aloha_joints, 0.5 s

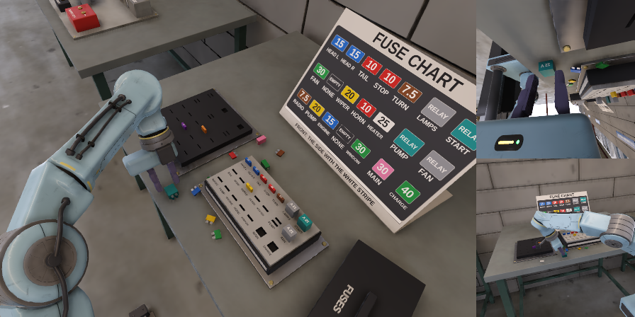R joints -84 51 -54 59 -26 128 83, 363 467 28, 0 -43 -90, 100 -2 0, 29. Torso joints 313. Base. Camera 253 67 585, 37 51 -78, 82 -57 2
[-1.462, 0.894, -0.949, 1.036, -0.455, 2.233, 1.451, 0.40, 0.313, 0.000, 0.000, 0.000]

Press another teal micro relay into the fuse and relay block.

[-1.470, 0.910, -0.948, 1.065, -0.425, 2.191, 1.473, 0.30, 0.313, 0.000, 0.000, 0.000]
